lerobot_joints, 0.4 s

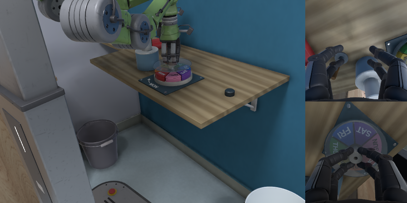R joints -20 -29 83 52 130 135 -56, 438 -68 83, 0 0 -100, -90 -44 0, 7, tips 19 -12 144, 18 11 144, -18 9 144, -18 -11 145. L joints -10 17 60 23 137 124 -157, 600 104 100, 0 0 -100, -57 -82 0, 57, tips 19 37 146, 18 -37 147, -18 -37 147, -18 36 147. Torso joints 735. Base. Camera -315 -739 463, 59 64 -49, 70 -71 -9
{"right_j1.pos": -20.1, "right_j2.pos": -29.1, "right_j3.pos": 83.1, "right_j4.pos": 52.3, "right_j5.pos": 129.6, "right_j6.pos": 135.0, "right_j7.pos": -56.4, "right_grip.pos": 6, "right_thumb_x.pos": 18.9, "right_thumb_y.pos": -11.9, "right_thumb_z.pos": 144.3, "right_index_x.pos": 18.4, "right_index_y.pos": 11.1, "right_index_z.pos": 144.3, "right_middle_x.pos": -18.4, "right_middle_y.pos": 8.9, "right_middle_z.pos": 143.7, "right_ring_x.pos": -18.4, "right_ring_y.pos": -11.0, "right_ring_z.pos": 144.6, "left_j1.pos": -10.2, "left_j2.pos": 16.6, "left_j3.pos": 60.4, "left_j4.pos": 22.7, "left_j5.pos": 136.8, "left_j6.pos": 124.0, "left_j7.pos": -157.4, "left_grip.pos": 45, "left_thumb_x.pos": 18.5, "left_thumb_y.pos": 36.6, "left_thumb_z.pos": 146.1, "left_index_x.pos": 18.4, "left_index_y.pos": -36.5, "left_index_z.pos": 146.7, "left_middle_x.pos": -18.4, "left_middle_y.pos": -36.7, "left_middle_z.pos": 146.8, "left_ring_x.pos": -18.4, "left_ring_y.pos": 36.2, "left_ring_z.pos": 146.8, "t1.pos": 734.6, "forward.pos": 0.0, "left.pos": 0.0, "turn_left.pos": 0.0}

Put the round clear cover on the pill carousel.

{"right_j1.pos": -19.9, "right_j2.pos": -28.7, "right_j3.pos": 81.0, "right_j4.pos": 53.0, "right_j5.pos": 130.9, "right_j6.pos": 133.1, "right_j7.pos": -55.2, "right_grip.pos": 0, "right_thumb_x.pos": 18.0, "right_thumb_y.pos": -2.5, "right_thumb_z.pos": 139.8, "right_index_x.pos": 19.4, "right_index_y.pos": 1.0, "right_index_z.pos": 140.2, "right_middle_x.pos": -18.4, "right_middle_y.pos": -3.0, "right_middle_z.pos": 137.9, "right_ring_x.pos": -17.4, "right_ring_y.pos": 0.0, "right_ring_z.pos": 140.2, "left_j1.pos": -10.2, "left_j2.pos": 16.6, "left_j3.pos": 60.4, "left_j4.pos": 22.7, "left_j5.pos": 136.8, "left_j6.pos": 124.0, "left_j7.pos": -157.4, "left_grip.pos": 45, "left_thumb_x.pos": 18.5, "left_thumb_y.pos": 36.0, "left_thumb_z.pos": 146.1, "left_index_x.pos": 18.4, "left_index_y.pos": -36.6, "left_index_z.pos": 146.6, "left_middle_x.pos": -18.4, "left_middle_y.pos": -36.6, "left_middle_z.pos": 146.9, "left_ring_x.pos": -18.4, "left_ring_y.pos": 36.1, "left_ring_z.pos": 146.9, "t1.pos": 734.6, "forward.pos": 0.1, "left.pos": 0.0, "turn_left.pos": 0.0}
